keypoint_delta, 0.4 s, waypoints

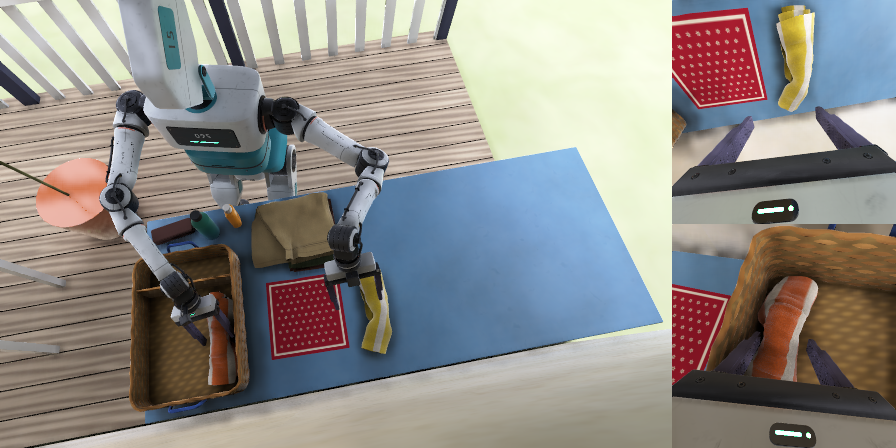R -421 1246 109, 26 84 -47, -95 14 -27, 87. L 33 1077 196, 15 90 -41, 98 -7 21, 115. Base. Camera 1296, -3 93 37, 100 3 0

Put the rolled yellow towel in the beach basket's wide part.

R455374544484510495480497504 L566614506488504484486488491 B500500500
